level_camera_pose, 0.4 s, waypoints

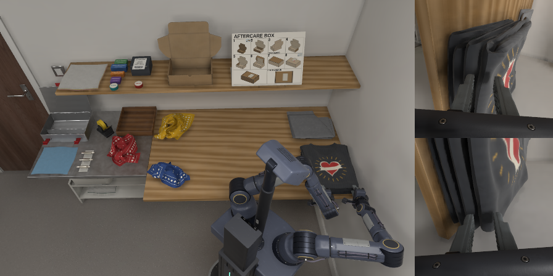R 807 1561 943, 15 47 87, 0 -88 47, 26. L 622 1560 945, 15 47 87, 1 -88 47, 26. Base. Camera 2449, -2 75 66, 100 3 0
R702890486515547587500412547026 L656890486515547587501412547026 B500500500

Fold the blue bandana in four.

R700886480515553583501416554026 L654885481515553583500416554026
